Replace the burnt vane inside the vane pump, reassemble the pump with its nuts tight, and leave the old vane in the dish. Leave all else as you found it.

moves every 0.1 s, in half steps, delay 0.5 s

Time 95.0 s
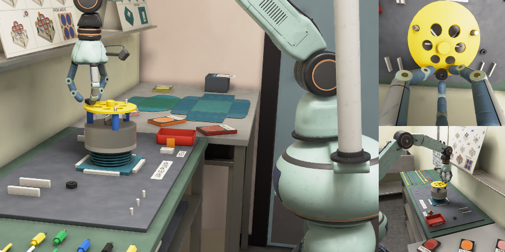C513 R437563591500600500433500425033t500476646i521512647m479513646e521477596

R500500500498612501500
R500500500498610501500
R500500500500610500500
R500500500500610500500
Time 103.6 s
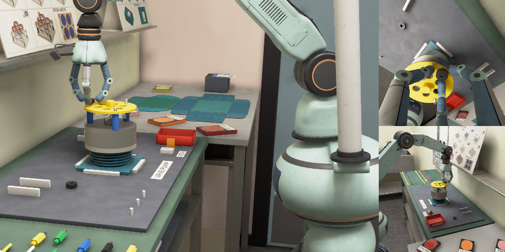C513 R437563591500600500497500600033t500475646i521513647m479512646e520477596

R500500500500442500500t500506497i490494494m509495494
R500500500500404500500t500508496i487492493m511494493
R500500500500384500500i488492493m512494493
R500500500500380500500t500509496i487491493m513494494
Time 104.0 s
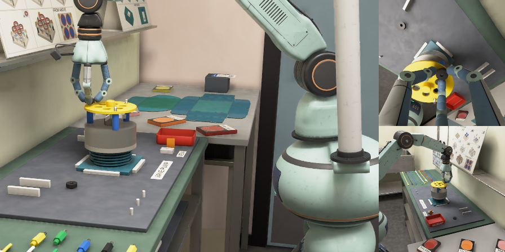C513 R437563591500600500496500600023t500480647i517510647m483509647e521477596

R499498498502382499500t500510495i486489492m515493492
R499498498502382499500
R499500498500382500500
R502498499500380500500
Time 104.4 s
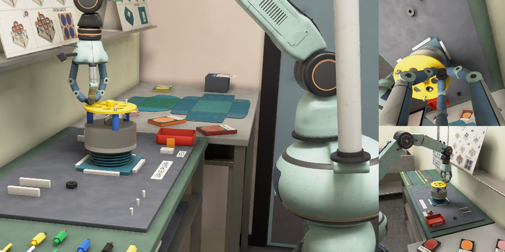C513 R437563591500600500446500584021t500481646i516510647m484508646e521477597

R502498499500380500500
R500498500502382499500
R502498499502380499500
R502498499500380500500
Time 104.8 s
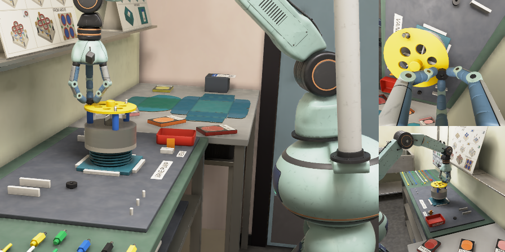C513 R437563591500600500401500510020t500481646i515510646m484508646e521477596

R500500500500382500500
R500500500502382499500
R502500499503380501500
R502500499500380500500t500511495i486489492m515494493
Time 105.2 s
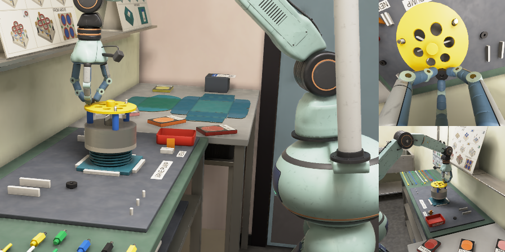C513 R437563591500600500422500437020t500481646i515510646m484508646e521477596

R500500500500380500500
R500500500502382499500
R500498500502382499500
R500498500500390500500
